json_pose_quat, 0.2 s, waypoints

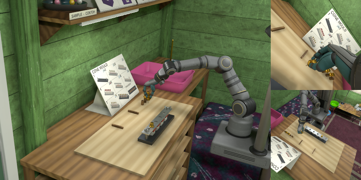R 580 133 142, 0 0 -100, 100 -1 0, 11, tips 13 26 105, 18 49 106, 3 50 105. Base. Camera -5 1626 854, 38 -84 -39, -90 -43 5
{"arm": {"position": [0.580, 0.133, 0.142], "rotation": [0.001, 0.710, 0.705, -0.001], "gripper": 0.011, "thumb": [0.013, 0.026, 0.105], "index": [0.018, 0.049, 0.106], "middle": [0.003, 0.050, 0.105]}, "base": [0.000, 0.000, 0.000]}

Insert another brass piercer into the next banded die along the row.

{"arm": {"position": [0.533, 0.196, 0.142], "rotation": [-0.005, 0.712, 0.702, 0.001], "gripper": 0.000, "thumb": [0.015, 0.037, 0.101], "index": [0.017, 0.041, 0.103], "middle": [0.003, 0.047, 0.104]}, "base": [0.000, -0.001, 0.000]}
